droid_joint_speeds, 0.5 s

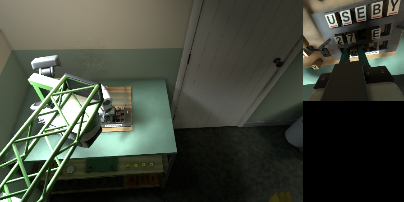R joints -80 69 107 121 -63 -88 -67, 636 78 50, 0 0 -100, 38 -92 0, 29. Torso joints 499. Base. Camera -30 -364 1266, 59 14 -79, 31 -95 6

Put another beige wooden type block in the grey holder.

[-0.07, 0.26, -0.16, 0.08, -0.29, 0.00, 0.57, 0.65, 0.000, 0.000, 0.000, 0.000]
